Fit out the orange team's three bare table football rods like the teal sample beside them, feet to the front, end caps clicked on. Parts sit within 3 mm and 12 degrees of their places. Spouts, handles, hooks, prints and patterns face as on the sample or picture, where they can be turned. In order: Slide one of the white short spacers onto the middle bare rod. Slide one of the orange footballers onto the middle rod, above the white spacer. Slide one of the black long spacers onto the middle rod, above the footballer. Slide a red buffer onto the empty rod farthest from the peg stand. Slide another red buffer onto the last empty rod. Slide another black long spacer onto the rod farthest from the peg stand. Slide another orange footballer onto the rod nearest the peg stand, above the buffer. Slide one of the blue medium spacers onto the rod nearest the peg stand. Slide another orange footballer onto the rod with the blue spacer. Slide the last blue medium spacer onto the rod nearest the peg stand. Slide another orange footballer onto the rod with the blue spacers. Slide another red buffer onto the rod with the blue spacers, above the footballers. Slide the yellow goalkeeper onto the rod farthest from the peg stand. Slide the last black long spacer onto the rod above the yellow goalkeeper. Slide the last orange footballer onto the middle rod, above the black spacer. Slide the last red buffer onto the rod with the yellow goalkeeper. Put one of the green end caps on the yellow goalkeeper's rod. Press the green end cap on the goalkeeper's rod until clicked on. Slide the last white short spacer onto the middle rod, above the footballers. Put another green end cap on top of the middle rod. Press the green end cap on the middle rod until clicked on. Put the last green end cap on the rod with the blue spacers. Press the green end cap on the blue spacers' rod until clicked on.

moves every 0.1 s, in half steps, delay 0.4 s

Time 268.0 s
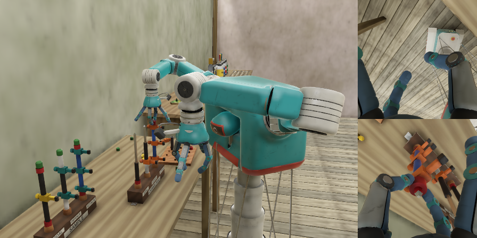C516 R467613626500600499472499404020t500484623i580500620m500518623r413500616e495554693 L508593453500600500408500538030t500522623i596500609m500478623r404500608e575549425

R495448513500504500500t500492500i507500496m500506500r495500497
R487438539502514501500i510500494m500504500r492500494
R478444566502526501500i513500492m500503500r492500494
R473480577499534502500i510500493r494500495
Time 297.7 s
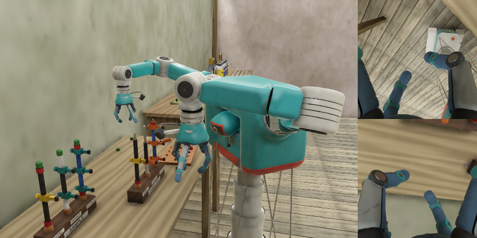C516 R433611627500600499416500445034t500476623i596500609m500524623r410500614e481556682 L508593453500600501408500539030t500522623i596500609m500478623r404500608e575549425

R471570581500534500500
R471570581499534502500
R472570579499534502500
R472568579502534501500e490528497
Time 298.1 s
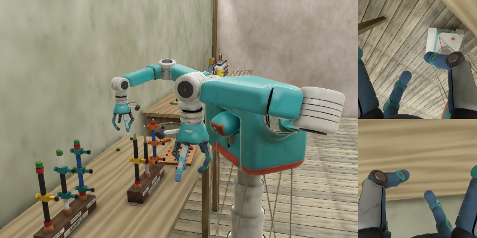C516 R427627644500600500405500468034t500476623i596500609m500524623r410500614e484561687 L508593453500600501408500538030t500522623i596500609m500478623r404500608e575549425

R472568579502534501500e486530492
R472568579500534500500e487538490
R473570582500536500500e481550484
R473568577501534503500e479552481
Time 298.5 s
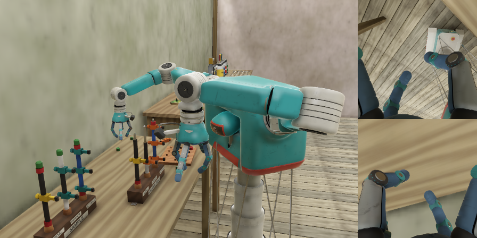C516 R421643662500600500400500494034t500476623i596500609m500524623r410500614e484567688 L508593453500600501408500538030t500522623i596500609m500478623r404500608e575549425

R476560569501530503500
R481546556500524500500
R490524533
R498506511502504501500
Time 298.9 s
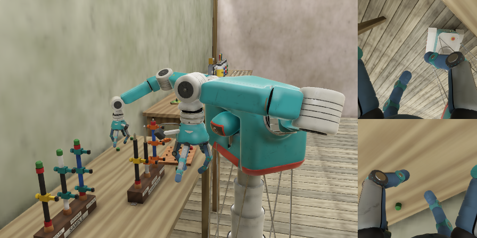C516 R415658679500600500402500519034t500476623i596500609m500524623r410500614e480577685 L508593453500600500408500538030t500522623i596500609m500478623r404500608e575549425

hold
R502496501
B500500499
B503500493
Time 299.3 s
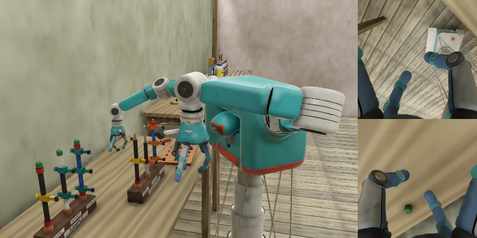C516 R411667689500600500406500533034t500476623i596500609m500524623r410500614e478584681 L508593453500600500408500538030t500522623i596500609m500478623r404500608e575549425

B507500482
B511499467
R503498504 L499498502 B515498453
B519497444
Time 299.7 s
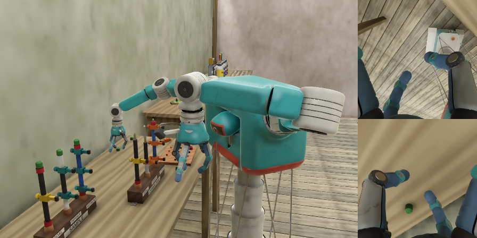C516 R411666689499600500406499533034t500476623i596500609m500524623r410500614e478584681 L508593453500600500408500539030t500522623i596500609m500478623r404500608e574549425

B522496439
R500498500 L497498501 B525494435
B527492438
L499498502 B527490444
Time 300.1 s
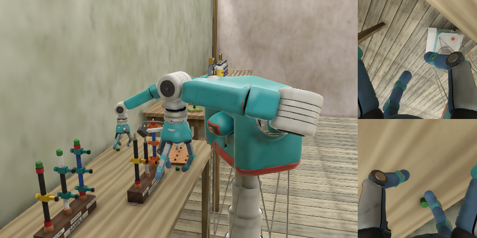C516 R421666703499600501410499544034t500476623i596500609m500524623r410500614e488583690 L490593458500600501413499549030t500522623i596500609m500478623r404500608e549549423

B525488447
B523486452
B520484460
B516482468
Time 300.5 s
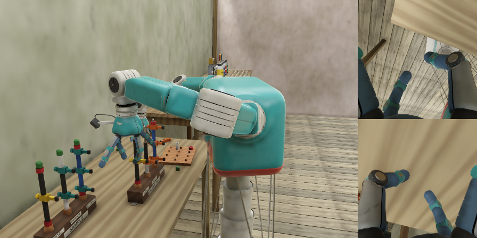C516 R446666730499600501423499563034t500476623i596500609m500524623r410500614e508583701 L456593476500600500426500568030t500522623i596500609m500478623r404500608e504549428

R500498500 B512481478
R500496498 B508479491
L504496498 B503477504
R500496496 L506496496
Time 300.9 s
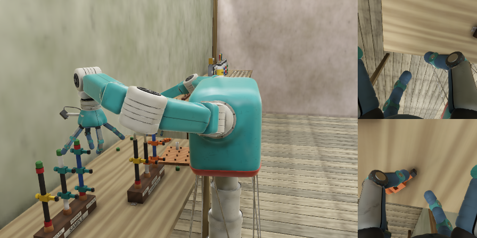C516 R470666747500600501437499577034t500476623i596500609m500524623r410500614e524583707 L429593496500600500441500581030t500522623i596500609m500478623r404500608e469549439

R502494498
hold
R502498502
hold
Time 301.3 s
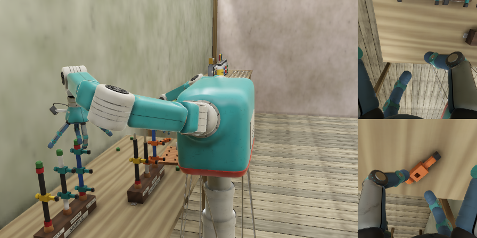C516 R473667751500600501440499580034t500476623i596500609m500524623r410500614e524584707 L422593502500600500445500583030t500522623i596500609m500478623r404500608e464549441

hold
hold
hold
hold
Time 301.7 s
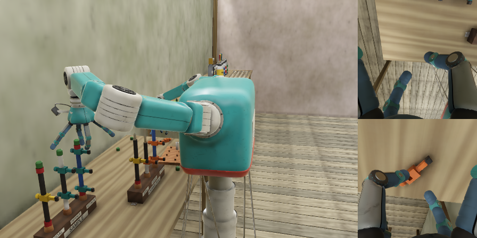C516 R472666750500600501439499579034t500476623i596500609m500524623r410500614e524584707 L423593500500600501444500583030t500522623i596500609m500478623r404500608e464549440

hold
R509510510500502500500 B500500500
R517524517500506500500
R515546513
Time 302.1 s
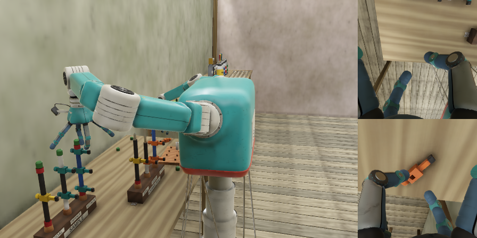C516 R474666750500600501440499580034t500476623i596500609m500524623r410500614e524584707 L423593501500600501445500583030t500522623i596500609m500478623r404500608e464549441

R504560504
R502550500
R502532500
R502512500
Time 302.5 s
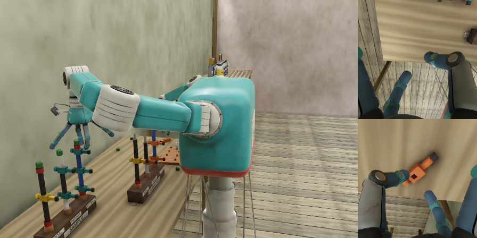C516 R476670753500600501442499582034t500476623i596500609m500524623r410500614e523589706 L423593501500600501445500583030t500522623i596500609m500478623r404500608e464549441

hold
hold
hold
hold
